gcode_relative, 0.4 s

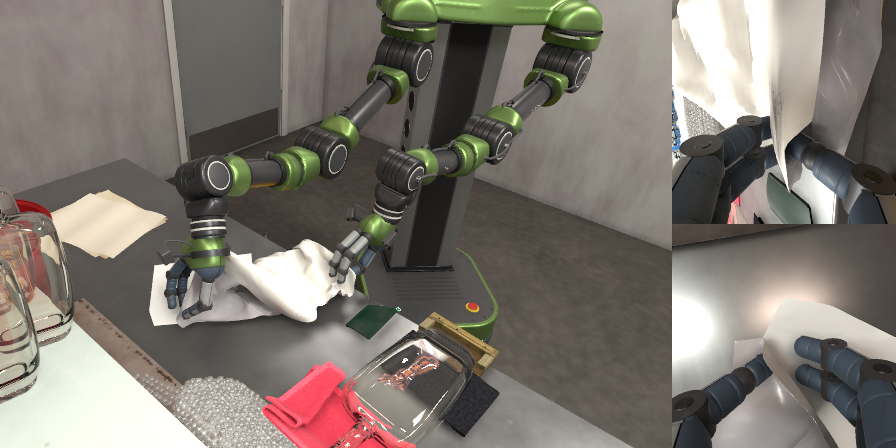R 676 -726 779, 13 -38 -92, -79 -59 13, 14, tips 0 -15 145, 12 16 147, -12 15 146. L 611 -434 794, 47 -66 -59, -34 48 -81, 0, tips 0 7 144, 12 -6 146, -12 -2 146. Camera 1350 -570 1403, -83 13 -55, 11 99 7

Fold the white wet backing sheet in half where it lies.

T1 G91 G1 X0.0 Y0.0 Z0.0 A0.0 B0.0 C0.0 S14.6
T2 G91 G1 X0.3 Y0.9 Z-12.5 A0.9 B0.8 C0.1 S0.0
